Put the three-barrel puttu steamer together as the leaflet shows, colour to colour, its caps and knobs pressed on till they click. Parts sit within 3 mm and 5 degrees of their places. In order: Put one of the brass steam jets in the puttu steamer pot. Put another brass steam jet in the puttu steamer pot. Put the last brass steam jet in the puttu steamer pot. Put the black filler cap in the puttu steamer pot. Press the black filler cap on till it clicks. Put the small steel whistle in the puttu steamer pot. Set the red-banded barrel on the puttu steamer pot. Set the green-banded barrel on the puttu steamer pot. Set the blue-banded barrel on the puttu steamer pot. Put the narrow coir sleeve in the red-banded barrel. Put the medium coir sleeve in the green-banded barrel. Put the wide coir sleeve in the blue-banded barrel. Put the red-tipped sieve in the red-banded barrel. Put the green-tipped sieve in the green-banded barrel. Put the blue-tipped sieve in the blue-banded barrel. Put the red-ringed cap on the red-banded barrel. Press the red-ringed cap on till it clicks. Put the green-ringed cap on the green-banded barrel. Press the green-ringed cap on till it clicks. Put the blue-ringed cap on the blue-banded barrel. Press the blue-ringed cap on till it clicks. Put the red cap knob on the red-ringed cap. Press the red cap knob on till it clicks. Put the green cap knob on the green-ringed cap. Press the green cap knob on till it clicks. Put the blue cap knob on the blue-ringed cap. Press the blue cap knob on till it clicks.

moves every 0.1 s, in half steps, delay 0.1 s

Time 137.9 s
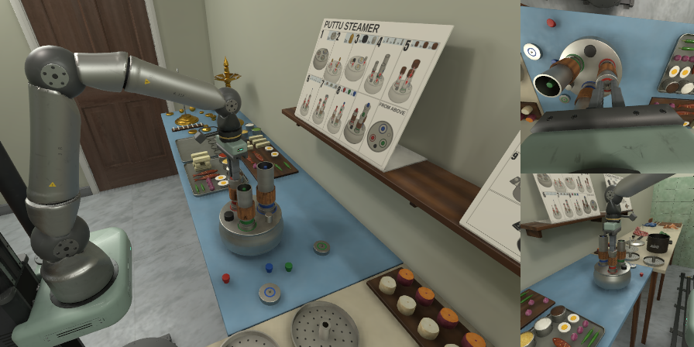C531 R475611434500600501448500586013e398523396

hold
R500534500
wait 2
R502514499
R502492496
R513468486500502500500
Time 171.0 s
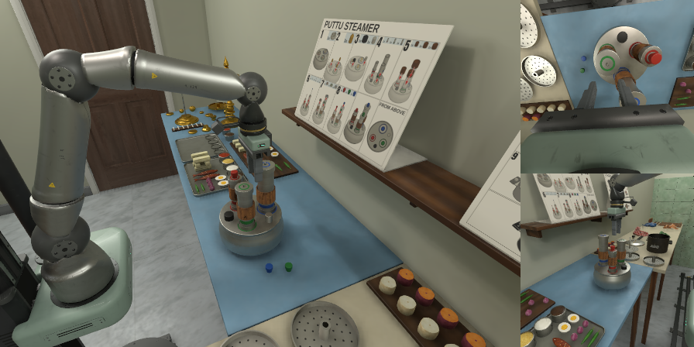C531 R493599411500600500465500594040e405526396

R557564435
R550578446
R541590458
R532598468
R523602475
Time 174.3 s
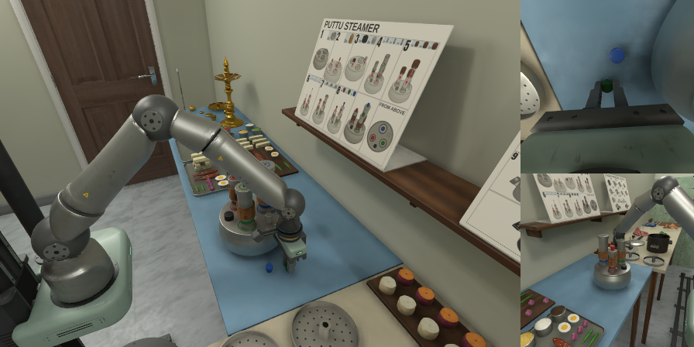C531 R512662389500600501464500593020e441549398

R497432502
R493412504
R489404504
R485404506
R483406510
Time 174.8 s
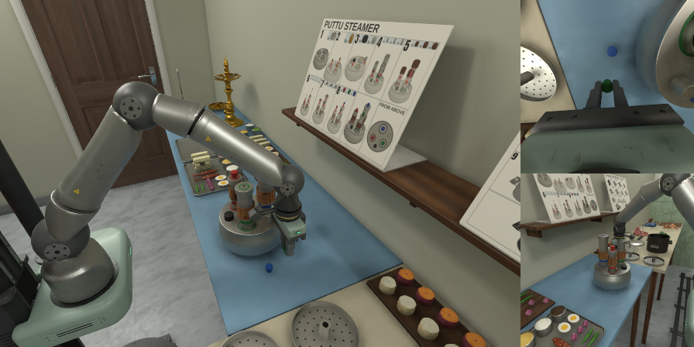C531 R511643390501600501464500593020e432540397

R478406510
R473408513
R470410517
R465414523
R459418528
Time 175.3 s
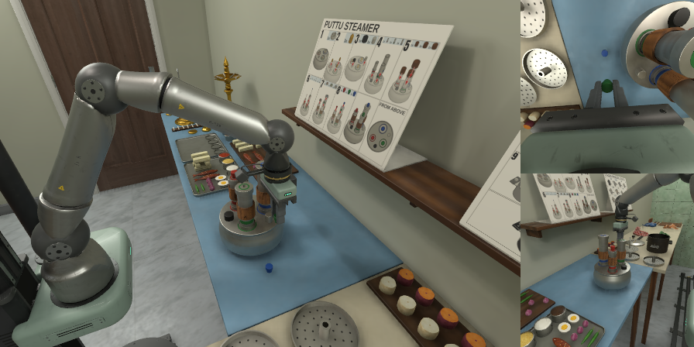C531 R504617394501600501464500593020e418531394

R450426538
R444438548
R440454553
R443470553
R455490542
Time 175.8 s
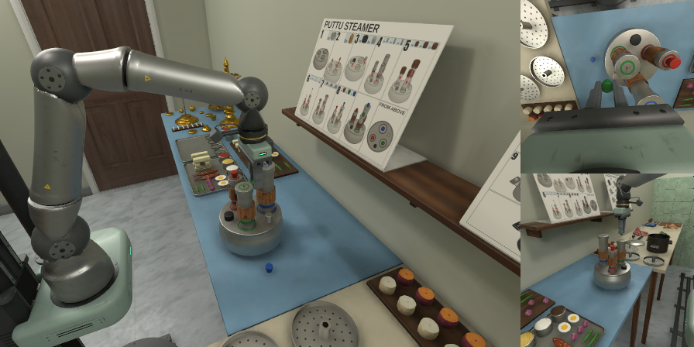C531 R490598405501600500464500593020e402523392

R471506526
R488508511
R498504504
hold
hold
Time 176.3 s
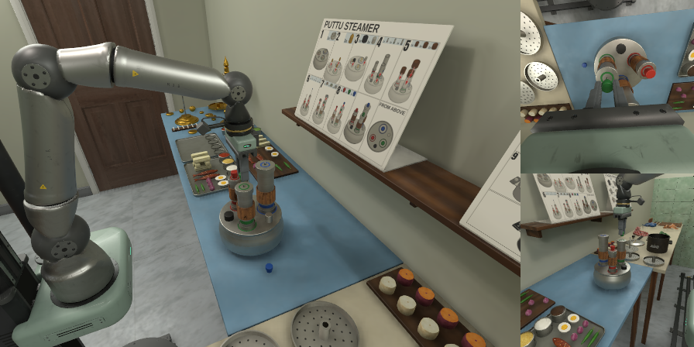C531 R483597412500600501464500593020e397522391

hold
hold
R500500500
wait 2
R500508500498500501500
R502516499
R503518501
R500516500
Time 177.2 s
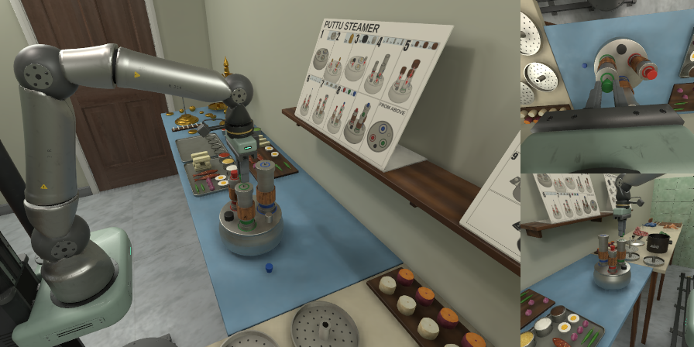C531 R483599412500600500464500593020e397522391

R498516501
R500512500
R500506500
R500502500
hold
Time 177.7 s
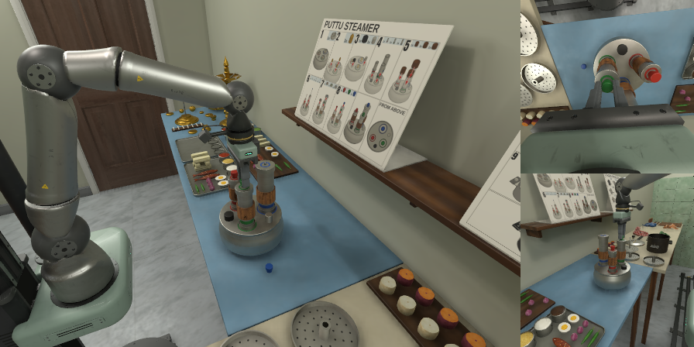C531 R483603412500600500464500593020e398522391

hold
R500502500500500500510
hold
hold
hold
R500492500
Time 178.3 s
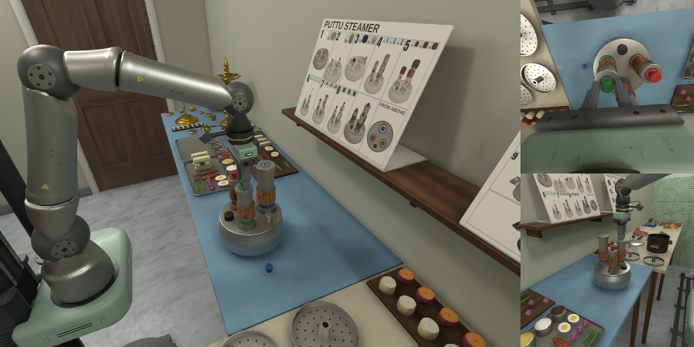C531 R483603412500600500464500593030e398522392

R500478500
R500474500
R497480499
R497490499
hold
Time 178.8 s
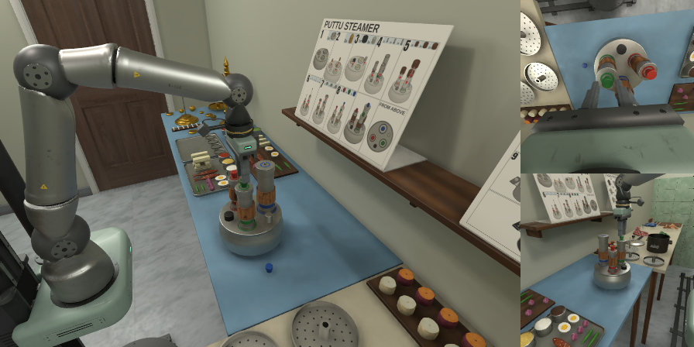C531 R483598412500600500464500593030e397522391

hold
R500500500500500500470
hold
hold
hold
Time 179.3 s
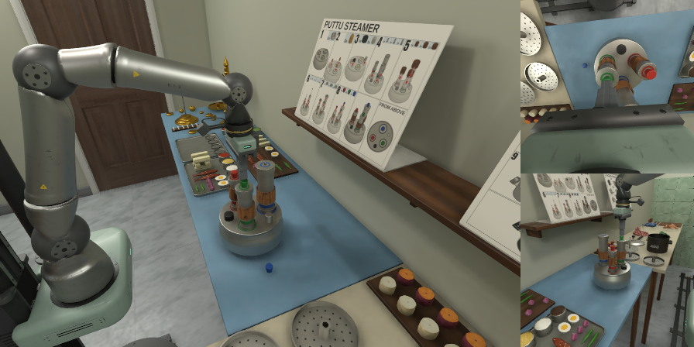C531 R483598412500600500464500593000e397522391

R500504500
R500514500
R500520500
R500520500
R500526500
R500532500
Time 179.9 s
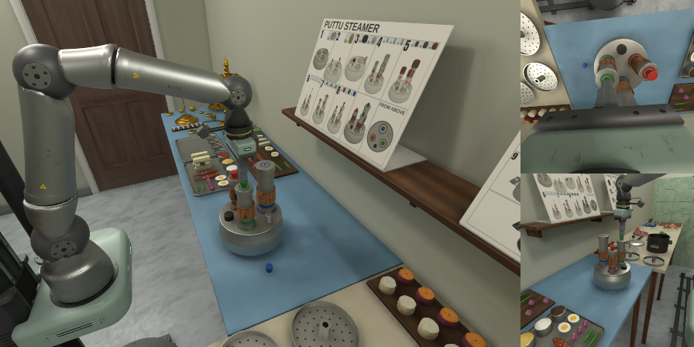C531 R483600412501600500464500593000e397522391

R500534500
hold
hold
R500514500
R502492496
R510474481500494500500
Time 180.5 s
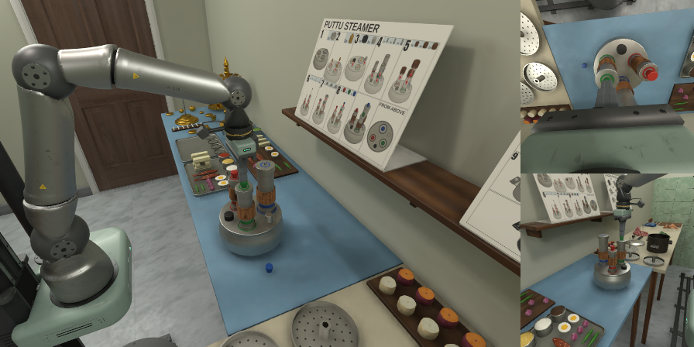C531 R483600412500600500464500593000e397522391

R519462461501486497500
R533484437502478496500
R542514421502472496540e521504497
R540546424503468494500e526508501
R532570443503466494500e530510499
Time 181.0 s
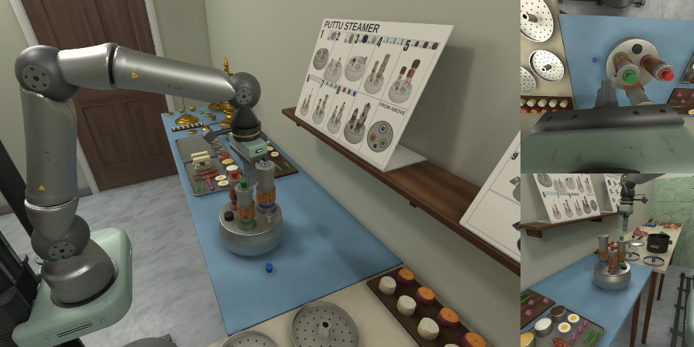C531 R490596398502600502450500586000e400523389

R524584461503464494500
R518592476504464495500
R513596486506464494500
R511596491506466494500
R507598496504466495500
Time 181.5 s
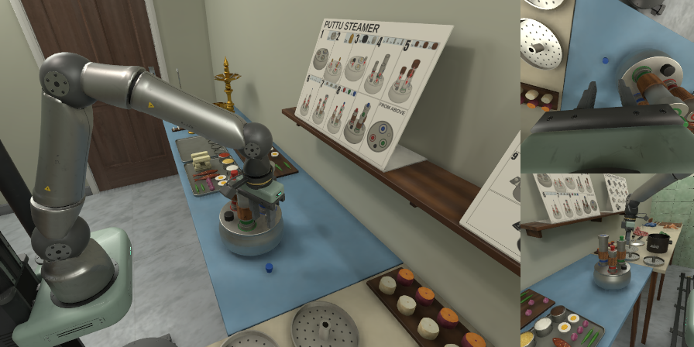C531 R496620388506600508423500564040e409526389

R507602500504466495500
R506600503507470496500
R505594504505474497500
R503572505503480498500
R500548504502488499500
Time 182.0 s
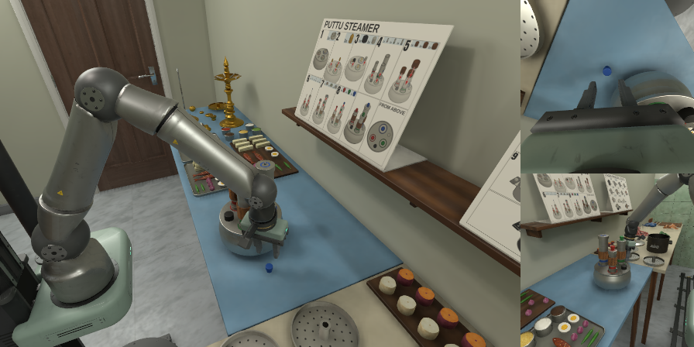C531 R498647388506599514408500539040e424533387

R498524501502494499500
R501508502
hold
hold
hold
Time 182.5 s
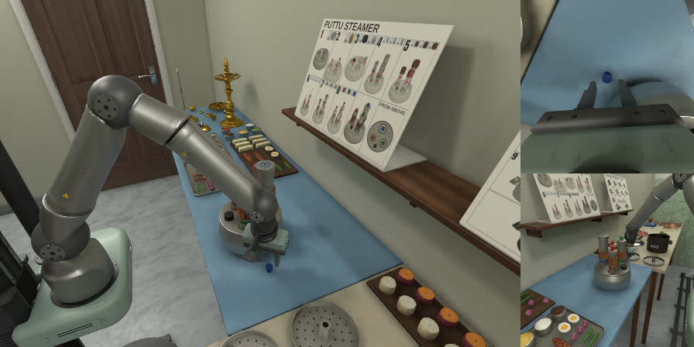C531 R498654389506599516406500533040e428536386

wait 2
R500508500
R500516500
R500526500
R499532503
R500528504
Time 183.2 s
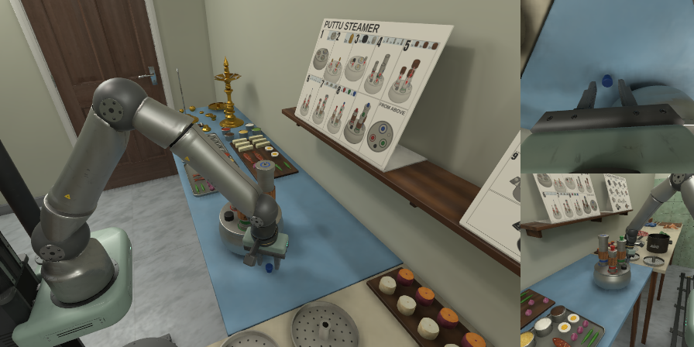C531 R498658389506599516406500533040e430537386

R501520502
R500510500
R500504500
hold
R500500500500500500460
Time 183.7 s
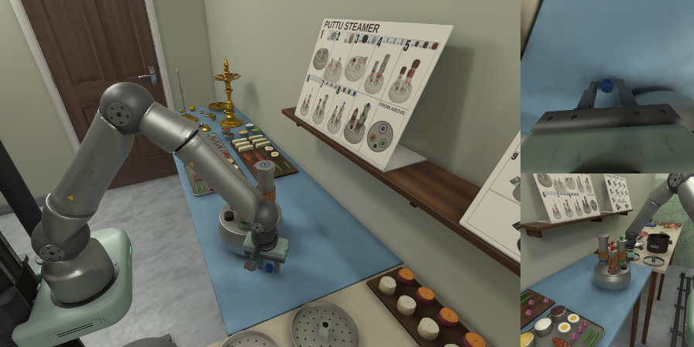C531 R498662389506599516406500533040e432539386

hold
hold
hold
R500496500
R500478500
R500454500e474480508
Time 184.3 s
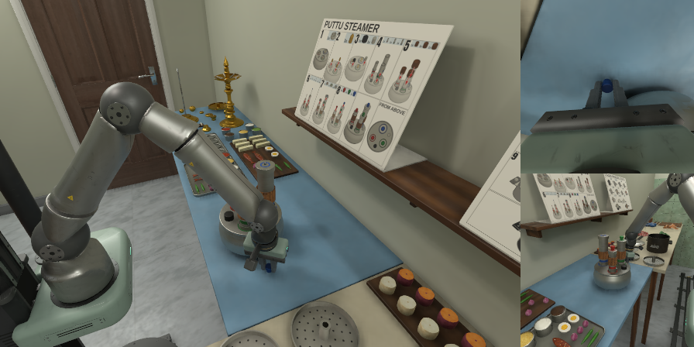C531 R498662389506599516406500533020e432539386

R499424503e458470508
R500402507e446466503
R500392507
R500392512
R501394518
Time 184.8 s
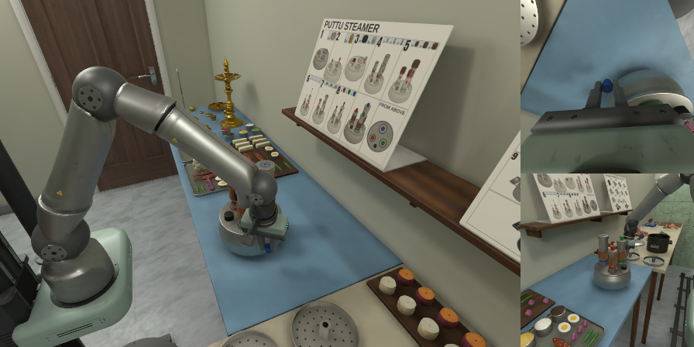C531 R498640390506599516406500533020e420531387

R501396525
R500398532
R501400541
R500408553
R498416565
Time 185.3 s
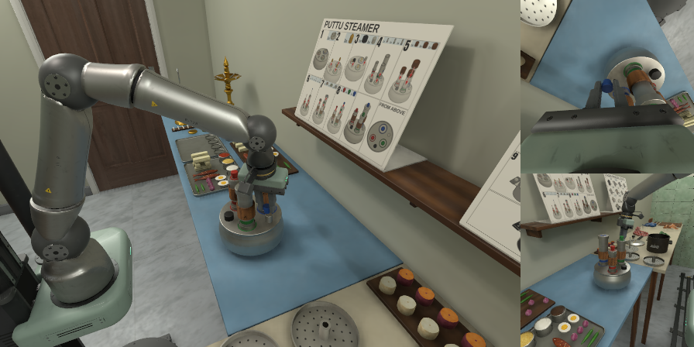C531 R498611398506599516406500533020e409526387

R499428579
R499438586
R501450590
R500462588
R500488564
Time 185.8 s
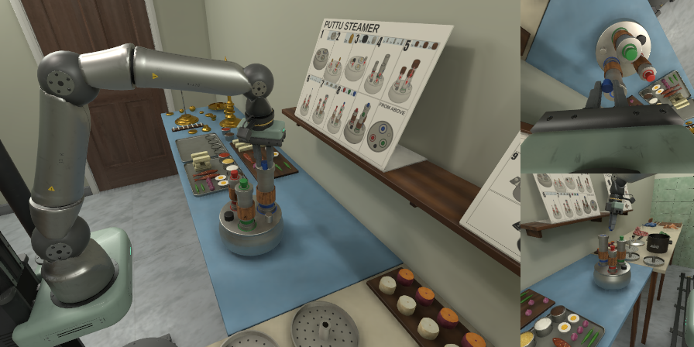C531 R498591420506599516406500533020e407525391

R500512539
R501514518
hold
hold
hold
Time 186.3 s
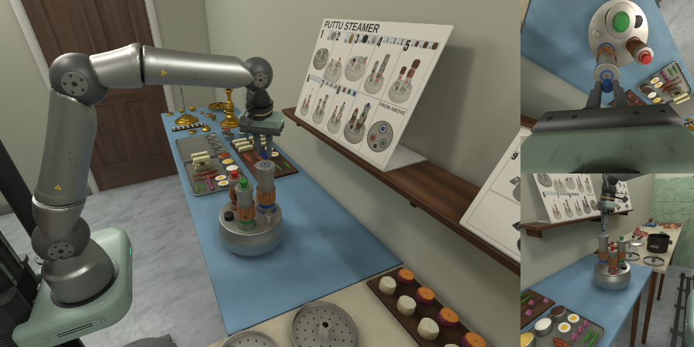C531 R498591430506599516406500533020e408527395

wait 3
R501508502
R501516502
R501520502
R500518500
R500516500
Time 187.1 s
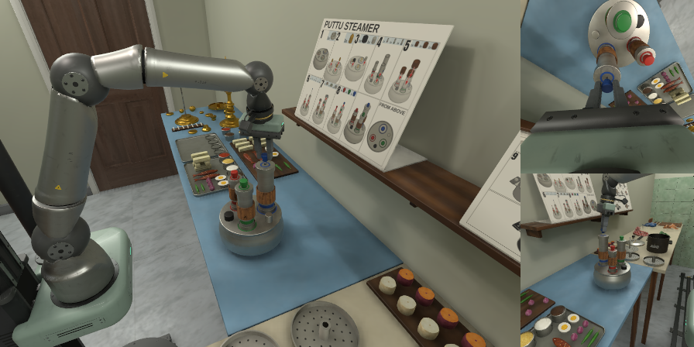C531 R498594430506599516406500533020e409527395

R500512500
hold
R500502500
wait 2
R500502500500500500510
hold
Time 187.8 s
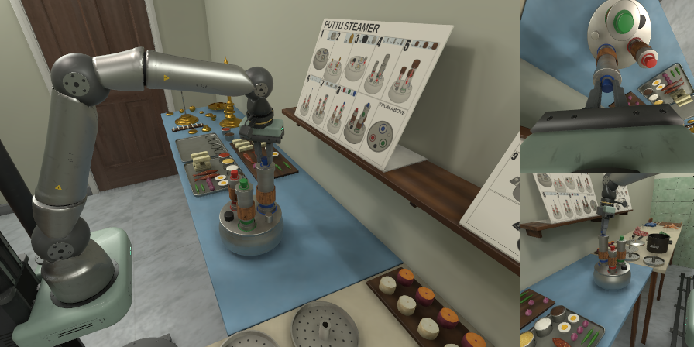C531 R498596430506599516406500533020e409527395

hold
hold
R500492500498500501500
R500478500497500502500
R499474498490500503500
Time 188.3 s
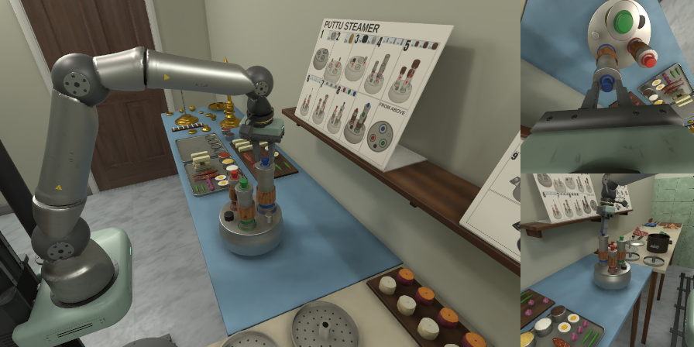C531 R498595430505599515406500533030e409527395

R499480498481500506500
R500488500479500507500
R500496500484500504500
R500500500490500503500
hold
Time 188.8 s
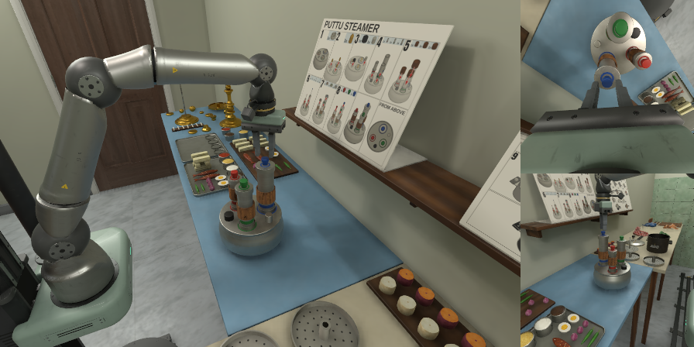C531 R498591430500600501406500533030e412529399

hold
hold
R500500500500500500470
hold
hold
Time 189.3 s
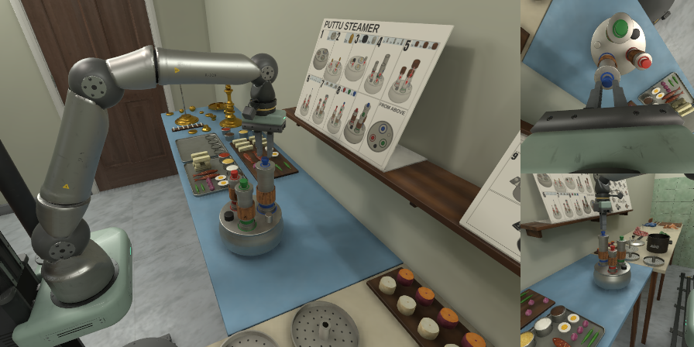C531 R498591430500600500406500533004e413530400

hold
R500506500
R500514500
R500520500
R500522500
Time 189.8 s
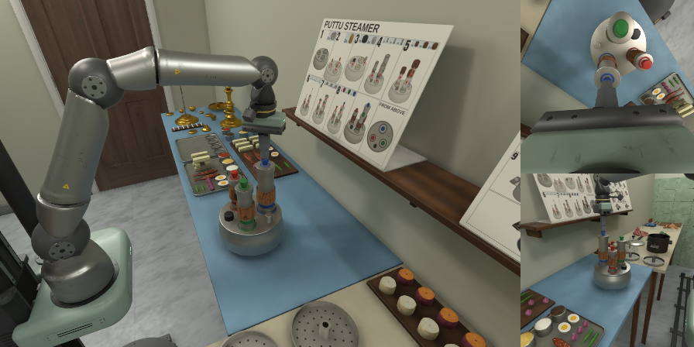C531 R498593430500600500406500533000e413530400

R500526500
R500532500e499502510
R500534500
hold
hold
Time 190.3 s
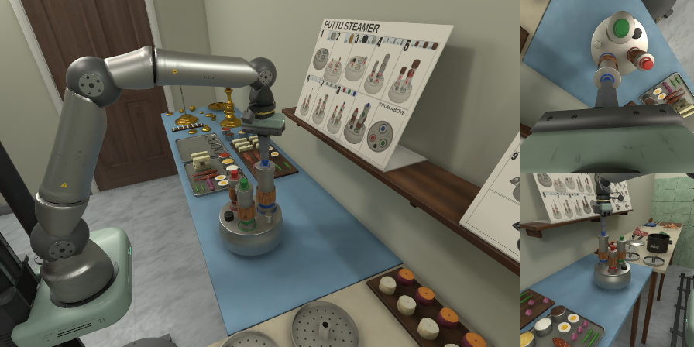C531 R498594430501600500406501533000e413529401

R500518500
R500500500499500503540
R494466497498500501540
R483432494500500500540
R464428486500500500540
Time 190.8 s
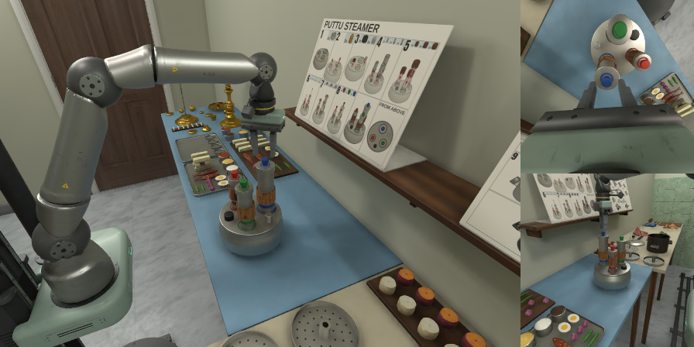C531 R497588430500600500406500533054e412530400

R452444481
R456464484
R468480488
R484492493
R494496497
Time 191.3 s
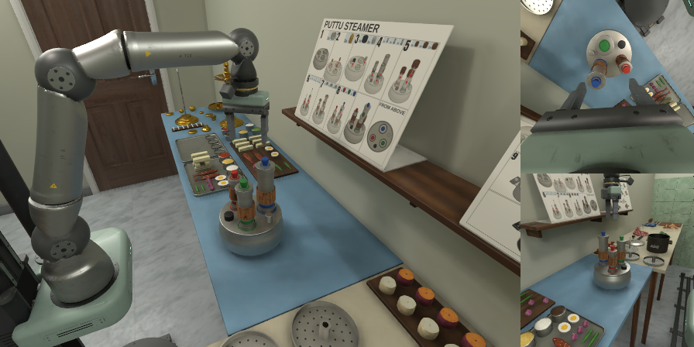C531 R487577426500600500406500533080e403524395

hold
hold
hold
hold
hold
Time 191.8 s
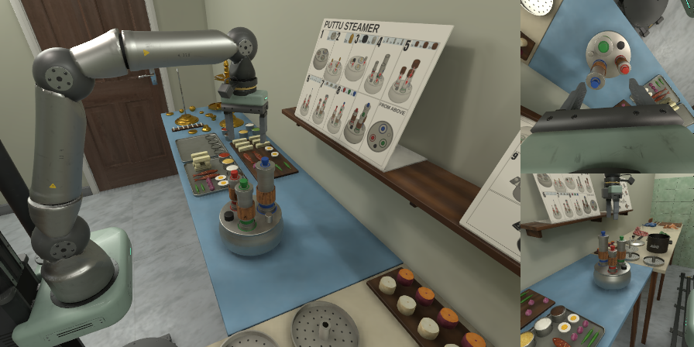C531 R487577426500600500406500533080e402524395

hold
hold
hold
hold
hold
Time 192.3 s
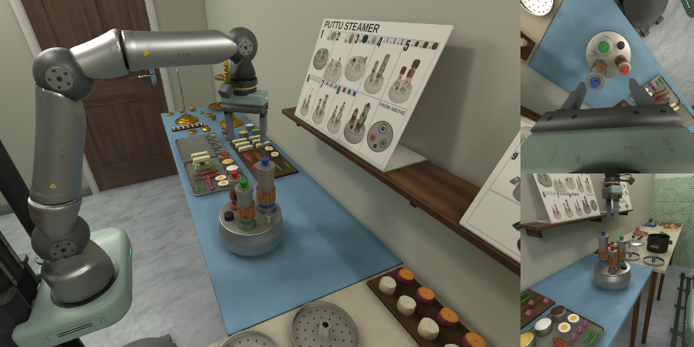C531 R487577426500600500406500533080e402524395

done
